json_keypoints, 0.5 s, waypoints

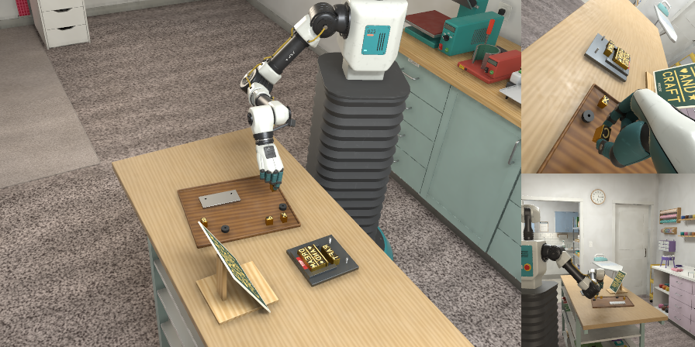R 444 -368 81, 1 0 -100, 96 30 1, 7, tips 15 32 124, 17 63 125, 6 45 63, -10 41 57, -22 41 51. Base. Camera 1837 -529 1204, -79 7 -61, 5 100 4
{"arm": {"points": [443.3, -368.7, 201.1, 431.2, -372.3, 81.0, 456.6, -364.4, 81.2], "thumb": [14.9, 32.2, 124.0], "index": [16.6, 62.7, 125.4], "middle": [6.4, 44.9, 63.1], "ring": [-10.1, 40.9, 56.8], "little": [-21.6, 41.2, 51.5]}, "base": [0.0, 0.0, 0.000]}

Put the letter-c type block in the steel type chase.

{"arm": {"points": [480.3, -381.7, 205.5, 470.9, -377.8, 85.6, 489.4, -385.5, 85.5], "thumb": [18.2, 58.6, 113.3], "index": [20.2, 35.7, 113.4], "middle": [6.4, 45.0, 63.0], "ring": [-10.0, 43.3, 55.5], "little": [-21.6, 42.2, 50.4]}, "base": [0.3, 0.2, 0.000]}
